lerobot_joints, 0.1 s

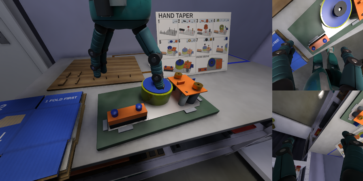R joints 96 86 -66 141 93 -91 8, 344 -250 275, 31 -12 -94, 35 94 0, 126, tips 0 -75 146, 12 74 147, -12 74 147. L joints 91 63 -81 130 -89 78 2, 327 141 153, 1 -1 -100, 8 -100 1, 126, tips 0 74 145, 12 -72 147, -12 -72 147. Torso joints 488. Base. Head 28 40. Camera 183 40 255, 68 36 -64, 47 -88 0
{"right_j1.pos": 95.7, "right_j2.pos": 85.7, "right_j3.pos": -66.4, "right_j4.pos": 140.8, "right_j5.pos": 92.5, "right_j6.pos": -90.8, "right_j7.pos": 7.7, "right_grip.pos": 100, "right_thumb_x.pos": 0.0, "right_thumb_y.pos": -74.9, "right_thumb_z.pos": 145.6, "right_index_x.pos": 11.5, "right_index_y.pos": 73.6, "right_index_z.pos": 146.7, "right_middle_x.pos": -11.5, "right_middle_y.pos": 73.6, "right_middle_z.pos": 146.7, "left_j1.pos": 91.3, "left_j2.pos": 62.5, "left_j3.pos": -81.4, "left_j4.pos": 130.3, "left_j5.pos": -89.1, "left_j6.pos": 78.5, "left_j7.pos": 1.6, "left_grip.pos": 100, "left_thumb_x.pos": 0.0, "left_thumb_y.pos": 74.1, "left_thumb_z.pos": 145.3, "left_index_x.pos": 11.5, "left_index_y.pos": -72.1, "left_index_z.pos": 146.9, "left_middle_x.pos": -11.5, "left_middle_y.pos": -72.1, "left_middle_z.pos": 147.0, "t1.pos": 487.9, "forward.pos": 0.0, "left.pos": 0.0, "turn_left.pos": 0.0, "pan.pos": 27.9, "tilt.pos": 39.9}

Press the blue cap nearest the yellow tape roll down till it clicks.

{"right_j1.pos": 95.7, "right_j2.pos": 85.6, "right_j3.pos": -66.4, "right_j4.pos": 140.8, "right_j5.pos": 92.5, "right_j6.pos": -90.8, "right_j7.pos": 7.7, "right_grip.pos": 100, "right_thumb_x.pos": 0.0, "right_thumb_y.pos": -74.9, "right_thumb_z.pos": 145.6, "right_index_x.pos": 11.5, "right_index_y.pos": 73.6, "right_index_z.pos": 146.8, "right_middle_x.pos": -11.5, "right_middle_y.pos": 73.6, "right_middle_z.pos": 146.8, "left_j1.pos": 95.7, "left_j2.pos": 66.7, "left_j3.pos": -79.2, "left_j4.pos": 131.2, "left_j5.pos": -82.1, "left_j6.pos": 80.4, "left_j7.pos": -1.0, "left_grip.pos": 100, "left_thumb_x.pos": 0.0, "left_thumb_y.pos": 75.6, "left_thumb_z.pos": 145.4, "left_index_x.pos": 11.5, "left_index_y.pos": -73.7, "left_index_z.pos": 147.1, "left_middle_x.pos": -11.5, "left_middle_y.pos": -73.6, "left_middle_z.pos": 147.1, "t1.pos": 487.7, "forward.pos": 0.2, "left.pos": 0.0, "turn_left.pos": 0.0, "pan.pos": 27.9, "tilt.pos": 39.9}
